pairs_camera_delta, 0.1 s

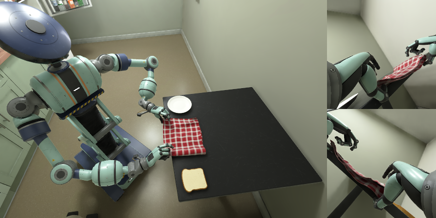R 38 239 869, 89 7 46, 32 -81 -50, 43, tips 15 6 120, 15 84 118, 6 44 74, -10 40 66. L 27 84 991, 67 74 3, -40 33 85, 34, tips 15 -13 110, 15 -80 111, 6 -43 74, -10 -40 66. Camera 826, -5 -66 -75

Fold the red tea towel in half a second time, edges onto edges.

R: position x=-2 y=-2 z=-2 rotation rx=-0.8 ry=-1.2 rz=+1.9 grip=-5 thumb thumb_x=+0 thumb_y=+4 thumb_z=-7 index index_x=+0 index_y=-4 index_z=-7 middle middle_x=+0 middle_y=+0 middle_z=+1 ring ring_x=+0 ring_y=+0 ring_z=+0 | L: position x=+1 y=-4 z=-3 rotation rx=+0.0 ry=-0.1 rz=+0.1 grip=-7 thumb thumb_x=+1 thumb_y=-5 thumb_z=-3 index index_x=+1 index_y=+3 index_z=-3 middle middle_x=+0 middle_y=+0 middle_z=+0 ring ring_x=+0 ring_y=+0 ring_z=+0
